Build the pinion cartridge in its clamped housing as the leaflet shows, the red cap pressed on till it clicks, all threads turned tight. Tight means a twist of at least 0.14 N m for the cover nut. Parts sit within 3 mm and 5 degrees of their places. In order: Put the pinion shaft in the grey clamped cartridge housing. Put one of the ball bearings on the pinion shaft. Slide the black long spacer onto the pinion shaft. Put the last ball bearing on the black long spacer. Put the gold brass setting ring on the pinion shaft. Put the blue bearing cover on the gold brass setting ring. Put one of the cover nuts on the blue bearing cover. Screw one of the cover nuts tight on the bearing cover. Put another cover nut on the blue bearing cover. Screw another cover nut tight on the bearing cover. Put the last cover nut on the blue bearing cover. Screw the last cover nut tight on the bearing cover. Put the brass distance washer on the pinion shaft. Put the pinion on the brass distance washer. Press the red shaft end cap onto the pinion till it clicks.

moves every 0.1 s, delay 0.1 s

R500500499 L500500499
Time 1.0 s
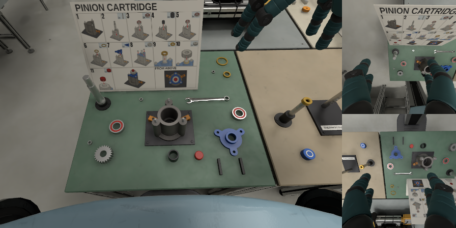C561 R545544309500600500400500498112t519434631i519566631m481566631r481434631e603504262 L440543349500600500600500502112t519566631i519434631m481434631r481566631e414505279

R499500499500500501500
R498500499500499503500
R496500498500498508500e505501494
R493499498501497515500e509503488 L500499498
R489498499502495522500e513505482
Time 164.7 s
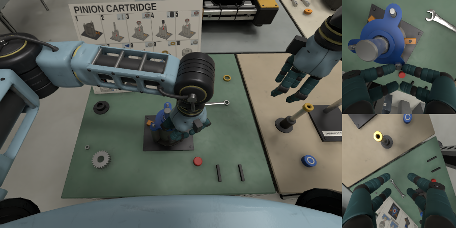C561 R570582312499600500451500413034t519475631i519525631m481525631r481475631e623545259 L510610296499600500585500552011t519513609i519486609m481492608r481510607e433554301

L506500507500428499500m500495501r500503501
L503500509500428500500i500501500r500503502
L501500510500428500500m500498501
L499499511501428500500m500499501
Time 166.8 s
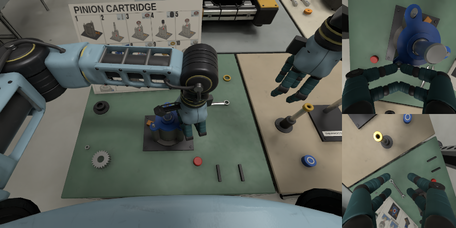C561 R570582312499600500451500413034t519475631i519525631m481525631r481475631e623545259 L512610301500600500474500597003t519509609i519490609m481495607r481505607e435556301

L496500488500570500500
L494500489500570500500
L492500491500570500500
L491500492500570500500
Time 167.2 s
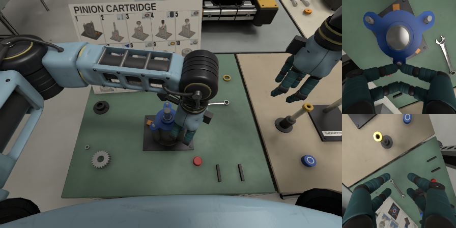C561 R570581312499600500451500413034t519475631i519525631m481525631r481475631e622545259 L511610297499600500558500581003t519509609i519490609m481495606r481505606e435555302

L489500495500570500500
L489500497499567500500
L491500498499548500500
L495500500
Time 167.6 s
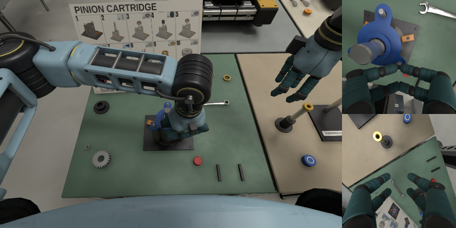C561 R570581312499600500451500413034t519475631i519525631m481525631r481475631e623545259 L508610295500600500599500517003t519509609i519490609m481495606r481505606e433554302

L498500500500510500500
hold
hold
hold
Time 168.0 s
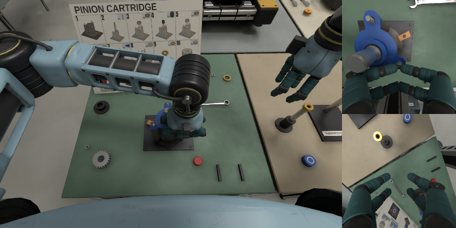C561 R570581312499600500451500413034t519475631i519525631m481525631r481475631e623545259 L507610295500600500600500501003t519509609i519490609m481495606r481505606e432553302

L500500501500497500500t500493495i500510492m500507494r500493494
L501500501500491500500t500501500i500501500m500499500r500499500
L504500502500472500500t500502500i500498500m500498500r500502500
L507500503500452499500t500505500i500495500m500496500r500504500
L509500504500437499500
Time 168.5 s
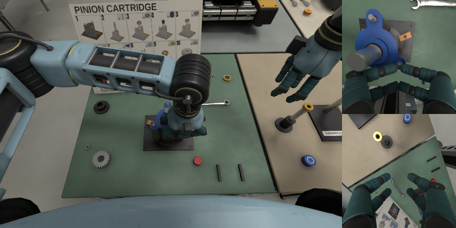C561 R570581312499600500451500413034t519475631i519525631m481525631r481475631e623545259 L508610295499600500599501511004t519510609i519490609m481493607r481506607e432553302

L509500505500430500500t500502500
L507499506500428500500
L506499508500428500500i500501500m500497501r500504501
L504500509501428500500i500501500m500496501
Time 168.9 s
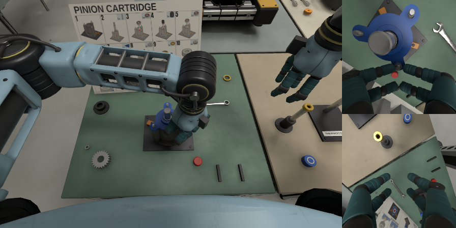C561 R570581312499600500451500413034t519475631i519525631m481525631r481475631e623545259 L510610296500600500573500569012t519514609i519485609m481490607r481509607e435555301

L501500510501428500500t500501500m500496501r500504501
L499500510501428500500m500498501r500503501e500508499
L497499510500432500500m500499501
L497499507500451499500r500501501
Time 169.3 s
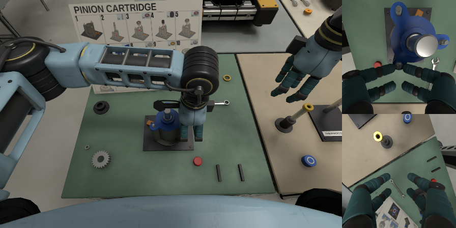C561 R570581312499600500451500413034t519475631i519525631m481525631r481475631e623545259 L512610300500600500499500600011t519514609i519486609m481487608r481513608e436556301

hold
hold
L499500499500498500500
hold
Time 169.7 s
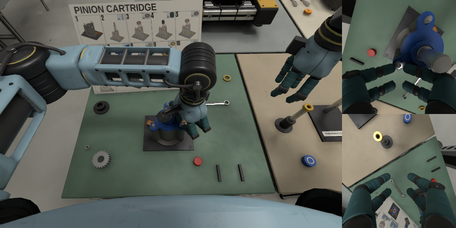C561 R570582312499600500451500413034t519475631i519525631m481525631r481475631e623545259 L511610302500600500449500586012t519514609i519486609m481486609r481514609e435558301

hold
L499500498500502500500t500495500i500505500m500505500r500495500
L499499498500503500500
L499499498501504500500t500495500i500505500r500495500
L500499499501505500500t500499500i500500501m500505500r500495500
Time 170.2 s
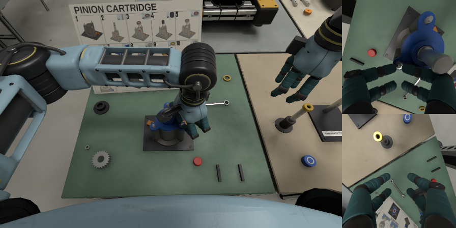C561 R570582312499600500451500413034t519475631i519525631m481525631r481475631e623545259 L511610302500600500449500586008t519512609i519488609m481488609r481512609e435558301

L500500499500505500500t500501500i500499500m500505500r500495500
L500500498500508500500r500495500
L500500495500525500500t500495497i500508495m500505496r500494495
L501500491500546500500t500490493i500514489m500511489r500489489
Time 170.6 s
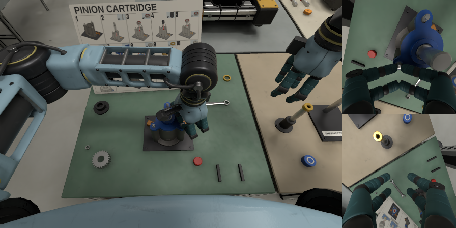C561 R570582312499600500451500413034t519475631i519525631m481525631r481475631e623545259 L512610302500600500455500589005t519511609i519490609m481493609r481507609e435558301

L500500489500561500500t500487490i500519484m500516484r500485484
L498500488500568500500m500515486
L496500488500570500500m500514487r500486487
L494500489500570500500
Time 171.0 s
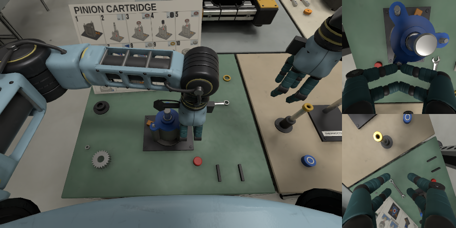C561 R570582312499600500451500413034t519475631i519525631m481525631r481475631e622545259 L512610299500600500512500599003t519509609i519490609m481495607r481505607e436557301

L492500491500570500500
L491500492500570500500
L489500494500570500500
L489500496499567500500
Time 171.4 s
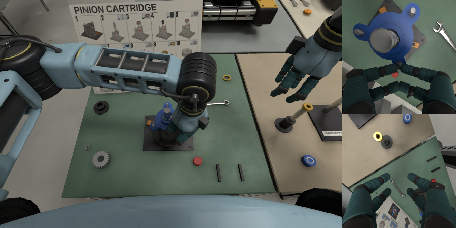C561 R570582312499600500451500413034t519475631i519525631m481525631r481475631e622545259 L510610296500600501573500568003t519509609i519490609m481495607r481505607e434555302

L492500498499548500500
L495500500500527500500
hold
hold
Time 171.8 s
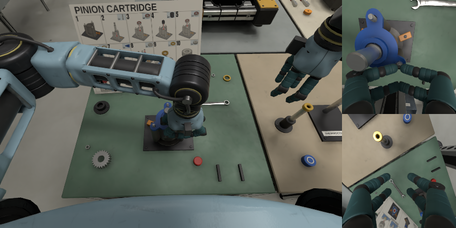C561 R570582312499600500451500413034t519475631i519525631m481525631r481475631e623546259 L508610295500600500600500504003t519509609i519490609m481495607r481505607e432554302

hold
hold
L500500500499497500500t500494495i500510492m500507494r500492494
L501500501500491500500t500499500i500499500m500501500r500501500
L504500501500472500500t500502500i500498500m500498500r500502500
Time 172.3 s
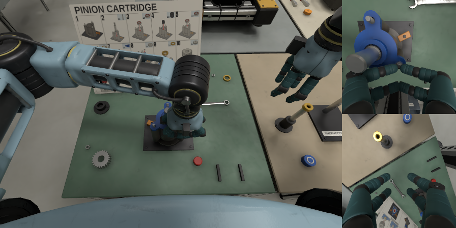C561 R570582312499600500451500413034t519475631i519525631m481525631r481475631e623546259 L507610295500600501600500502003t519509609i519490609m481495607r481505607e431554302

L507500502500452500500t500505500i500495500m500496500r500504500
L509500503500437499500r500503499
L509500505500430499500t500502500
L507499507500428499500t500501500i500499500m500496500r500504500
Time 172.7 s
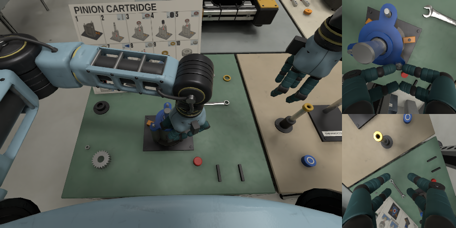C561 R570582312499600500451500413034t519475631i519525631m481525631r481475631e623545259 L509610295499600500590500543010t519513609i519487609m481492607r481509607e433555301

L506499508500428500500m500496501r500504501
L504499509500428500500
L502500510500428500500m500497501r500502501
L499500511501428500500m500498501r500502501
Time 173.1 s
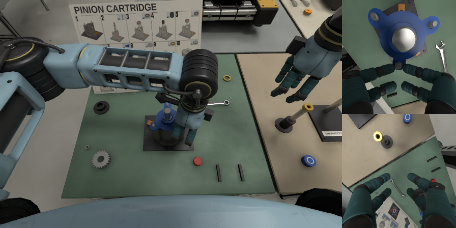C561 R570582312499600500451500413034t519475631i519525631m481525631r481475631e623545259 L512610298500600500530500596012t519514609i519485609m481488608r481512608e436556301

L497500510501432500500r500501501
L496500506500451500500
L497500503
hold
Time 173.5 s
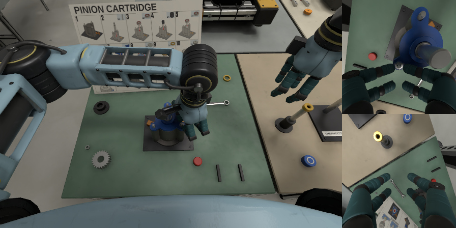C561 R570582312499600500451500413034t519475631i519525631m481525631r481475631e623545259 L512610302500600500456500590013t519514609i519485609m481486609r481514609e435558301

hold
hold
hold
L499499499501501500500t500495500i500505500m500505500r500495500
L500499498501503500500
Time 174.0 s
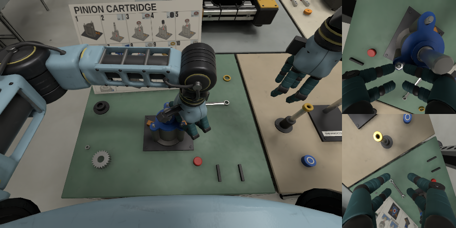C561 R570582312499600500451500413034t519475631i519525631m481525631r481475631e623545259 L511610302500600500448500586012t519514609i519486609m481486609r481514609e435558301

L500499498500504500500i500505500r500495500
L500499498500505500500t500495500i500505500m500505500r500495500
L500500498500505500500t500501500i500500501m500505500r500495500
L500500498500509500500i500499500
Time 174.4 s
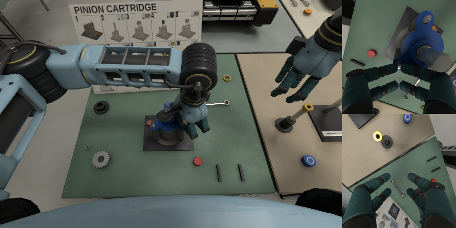C561 R570582312499600500451500413034t519475631i519525631m481525631r481475631e623545259 L512610302500600500452500588003t519510610i519490610m481492609r481508609e435558301

L500501495500526500500t500497498i500505497m500503498r500497498
L501500492500545500500t500494497i500508495m500505495r500495495
L500500489500561500500m500506494r500494494
L498500488500568500500t500494496i500509494
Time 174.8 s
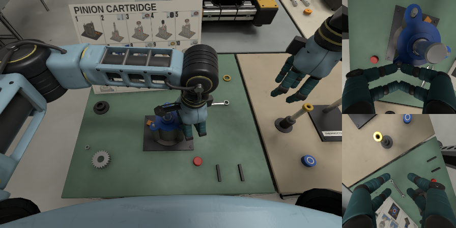C561 R570582312499600500451500413034t519475631i519525631m481525631r481475631e622545259 L512610300499600500483500599004t519510609i519490609m481494608r481506608e436557301

L496501488500570499500i500510493m500506495r500494495
L494501489500570499500t500493495i500511492r500493495
L492500491500570500500m500507494
L491500492500570500500i500511492r500492494
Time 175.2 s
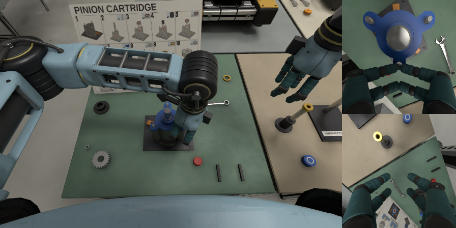C561 R570582312499600500451500413034t519475631i519525631m481525631r481475631e622545259 L511610297500600500550500587003t519509609i519490609m481494607r481505608e435556302

L489500494500570500500
L489500496499567500500t500492494i500513490m500508493r500491493
L492500498500548500500
L495500500500527500500t500491493m500509492r500490492
